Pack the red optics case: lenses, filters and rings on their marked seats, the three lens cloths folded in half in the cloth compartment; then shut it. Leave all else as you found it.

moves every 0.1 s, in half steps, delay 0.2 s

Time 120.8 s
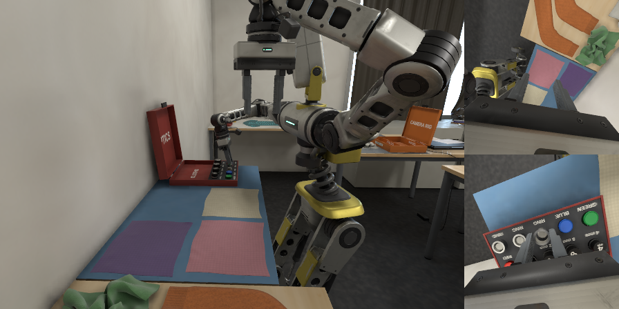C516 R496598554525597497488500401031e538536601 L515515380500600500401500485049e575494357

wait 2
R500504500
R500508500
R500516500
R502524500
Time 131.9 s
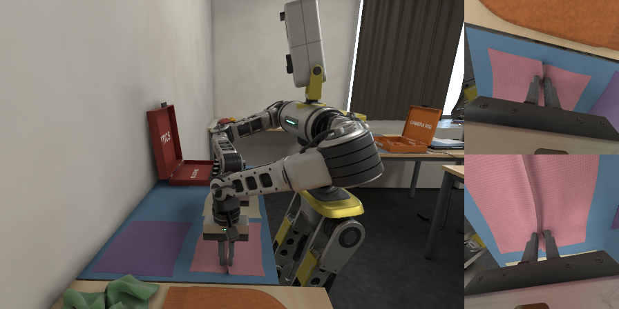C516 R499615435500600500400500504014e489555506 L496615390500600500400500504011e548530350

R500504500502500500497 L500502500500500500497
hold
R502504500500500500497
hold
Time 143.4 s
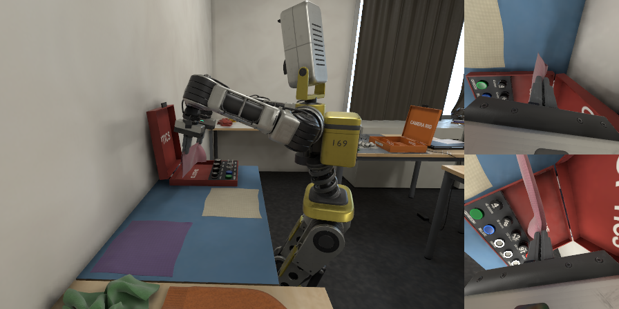C516 R458572550477597504404477517002e532532585 L450572506477597503404477517002e479507435

R477506563503492509500 L491506559503490509500
R477506561501490508500 L491508559501490506500
R477506561501490508500 L491506559501492508500
R478506555501492506500 L490506553501492508500
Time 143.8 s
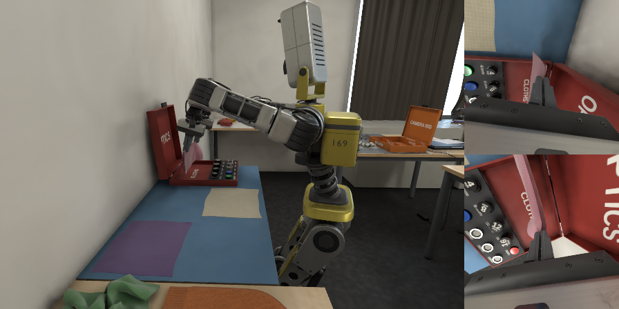C516 R453574563472596503405471511002e535533588 L448574519472596503405472510002e480510448

R482504545501494506500 L492504545501494506500
R486502532501496504500 L494504531501496504500
R492502521502498502500 L496502520
L499500508502498502500
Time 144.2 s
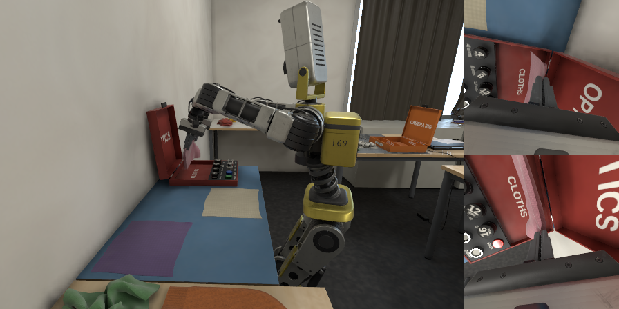C516 R449575575467594501406467505002e537534589 L447575530467594501406467505002e484514461

R499500504 L500500502
hold
R500500500
hold
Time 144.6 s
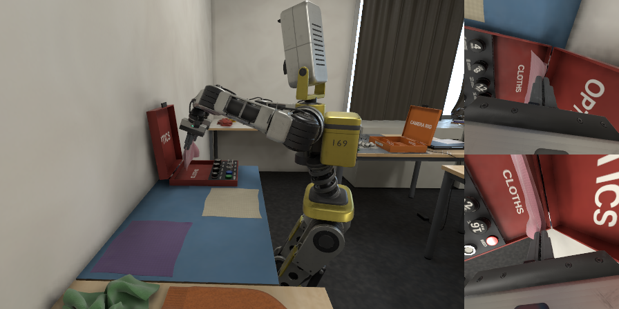C516 R448575578466594502406466503002e537535589 L446575533466594501406466503002e485515463

hold
hold
hold
hold
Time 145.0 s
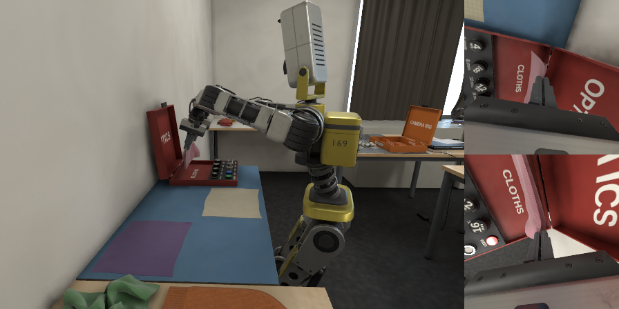C516 R448575578466594502406466504002e537535589 L446575533466594501406466503002e485515463

hold
R496500501 L496502499
R492502501 L492502501e503498505
R484504499 L484504499
R478508500 L478506500
R471510501 L474510499
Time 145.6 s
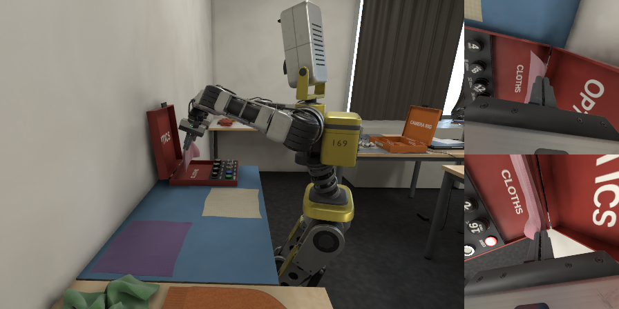C516 R447575578466594501406466503002e536535589 L445575533466594501406466503002e485515464

R469510501 L469510501
R469510501 L467510500
R471512501 L469512501
R477518502 L477518502
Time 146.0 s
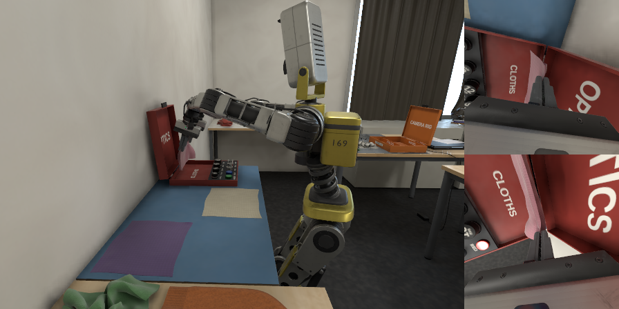C516 R441577578466594501406466504002e531535584 L439577533466594501406466503002e485518465

R486524501 L486524501
R494530501 L494530501
R500532500 L500532500
R508530499 L508530499
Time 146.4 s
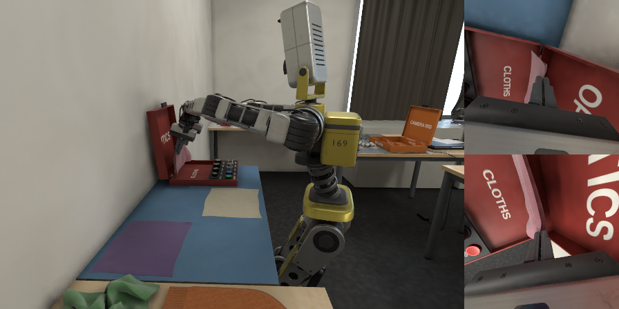C516 R437582578466594502406466504002e527536579 L435582533466594501406466503002e486522468

R516526501 L516526499
R522524500 L523524498
R525524498 L525524498e497492493
R525524498 L525524498e497496495
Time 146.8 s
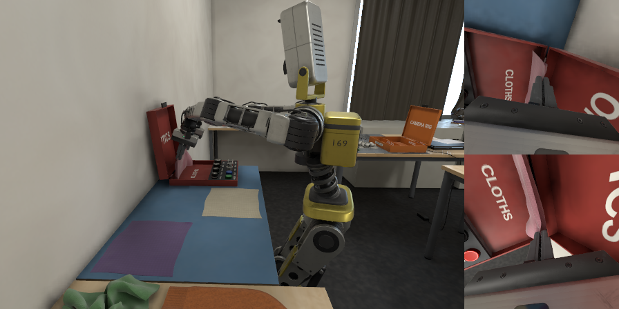C516 R439588578466594502406466503002e529539581 L437588533466594501406466503002e485525467

R526524501 L526522501e497500493
R524522500 L524522500e497502495
R525524498 L525524498e498500500
R527524499 L525524498
